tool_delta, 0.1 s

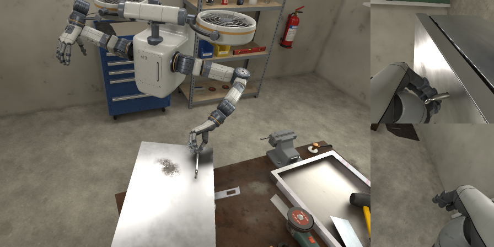R -463 525 1088, 0 100 0, -41 0 -91, 96, tips 15 -12 123, 21 106 124, 4 106 125, -13 107 122, -28 104 102. L 104 759 755, -3 69 -72, 100 -3 -8, 0, tips 15 -45 122, 21 -52 125, 3 -58 126, -12 -44 119, -27 -51 109. Camera 1815, 4 63 78, 100 -7 0

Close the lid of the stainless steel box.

R501501500500500500500 L504502502499503500500t500503500i501497500m501497500r500496500l500496500
